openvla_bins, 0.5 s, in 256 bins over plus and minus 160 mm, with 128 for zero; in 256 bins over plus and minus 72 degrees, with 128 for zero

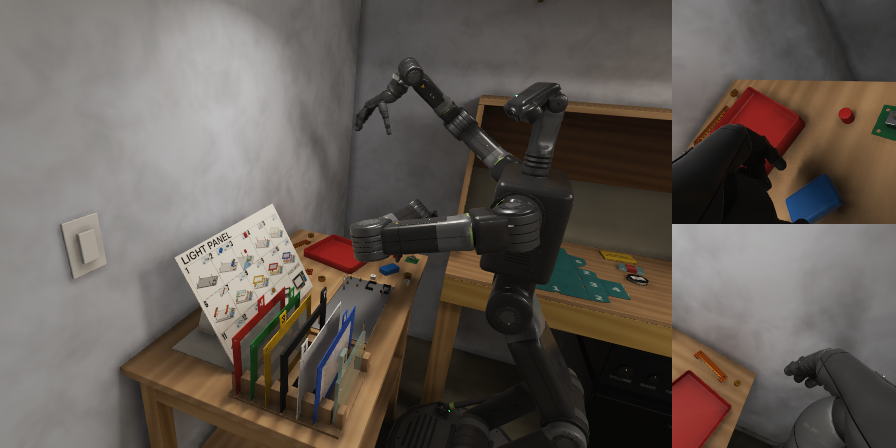R 131 -332 1327, -6 93 37, -89 -22 40, 96, tips 15 -12 123, 21 106 124, 4 106 125, -13 107 122, -28 104 102. L 195 108 1346, -6 92 37, 55 35 -76, 36, tips 15 -12 125, 15 -81 126, 6 -44 74, -10 -40 66, -21 -39 60. Base. Camera 656, 6 -93 -37

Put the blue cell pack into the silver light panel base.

128 128 128 128 128 128 255 128 128 128 128 128 128 128 128 128 128 128 128 128 128 128 127 140 133 128 127 128 83 128 126 128 128 128 128 128 129 128 127 128 128 128 128 128 128 128 128
